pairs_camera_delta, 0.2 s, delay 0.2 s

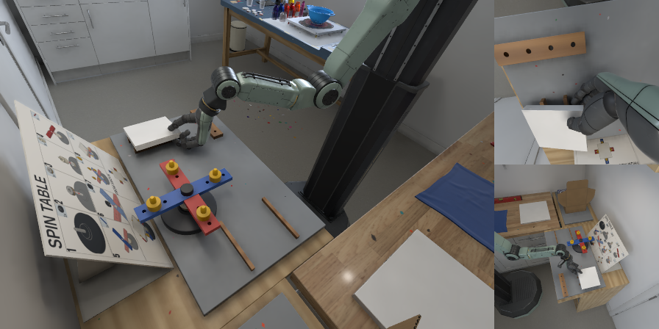R -239 -105 824, -95 14 29, 29 79 55, 24, tips 20 36 149, 31 85 150, 8 72 151, -13 48 80. Base. Camera 606, 11 -69 -71

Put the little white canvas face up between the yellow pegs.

position x=+2 y=-6 z=-3 rotation rx=-1.8 ry=-5.4 rz=+7.2 grip=-24 thumb thumb_x=+2 thumb_y=+24 thumb_z=-8 index index_x=-1 index_y=-12 index_z=-3 middle middle_x=+0 middle_y=-12 middle_z=-6 ring ring_x=+0 ring_y=+0 ring_z=-4 | base forward=+0 left=+0 turn_left=+0.0
